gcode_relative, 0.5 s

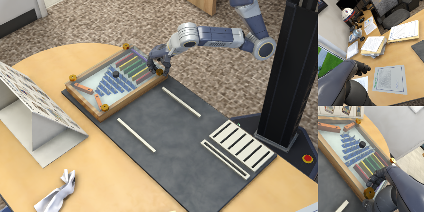R 273 -394 69, 0 1 -100, 8 -100 -1, 28, tips 15 25 124, 24 68 125, 6 68 126, -10 40 58, -22 40 52. L 371 334 413, 0 0 -100, -100 0 0, 96, tips 15 12 123, 21 -106 124, 4 -106 125, -13 -107 122, -28 -104 102. Base. Camera 1179 297 1189, -52 -40 -76, -58 82 -4

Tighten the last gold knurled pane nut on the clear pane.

T1 G91 G1 X-1.2 Y-0.2 Z0.2 A-0.1 B-0.2 C51.1 S33.8
T1 M100 (thumb) -0.9 -1.5 0.0
T1 M100 (index) 0.1 1.1 0.0
T1 M100 (middle) 1.0 2.4 -0.3
T1 M100 (ring) 0.2 -1.2 7.1
T1 M100 (little) 0.9 -1.3 5.3
T2 G91 G1 X0.2 Y0.2 Z-0.1
